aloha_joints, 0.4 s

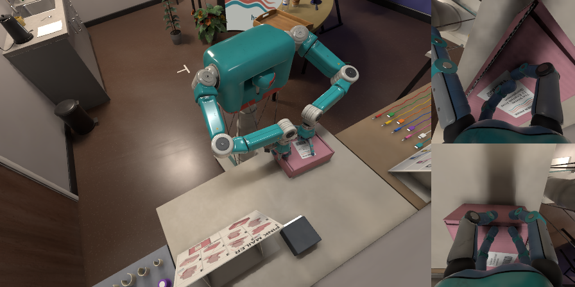R joints 64 31 -68 102 68 -90 -51, 404 -84 89, 2 1 -100, -64 77 0, 29, tips 0 -21 123, 22 0 123, 0 21 123, -21 0 123. L joints 64 30 -71 101 66 -89 -24, 402 76 74, 4 0 -100, 27 96 1, 0, tips 0 24 110, 100 0 105, 0 15 95, -97 0 107. Torso joints 471. Base. Camera 765 -564 1035, -53 21 -82, 51 85 -11
[1.111, 0.517, -1.241, 1.760, 1.145, -1.548, -0.426, 0.00, 0.000, 0.024, 0.110, 0.100, 0.000, 0.105, 0.000, 0.015, 0.095, -0.097, 0.000, 0.107, 1.111, 0.545, -1.194, 1.774, 1.192, -1.578, -0.883, 0.23, 0.000, -0.021, 0.123, 0.022, 0.000, 0.123, 0.000, 0.021, 0.123, -0.021, 0.000, 0.123, 0.471, 0.000, 0.000, 0.000]

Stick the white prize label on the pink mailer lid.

[1.109, 0.497, -1.245, 1.743, 1.141, -1.539, -0.423, 0.00, 0.000, 0.023, 0.111, 0.100, 0.000, 0.105, 0.000, 0.015, 0.095, -0.098, 0.000, 0.106, 1.105, 0.537, -1.206, 1.754, 1.192, -1.573, -0.900, 0.24, 0.000, -0.022, 0.123, 0.022, 0.000, 0.123, 0.000, 0.021, 0.123, -0.039, 0.000, 0.128, 0.471, 0.000, 0.000, 0.000]
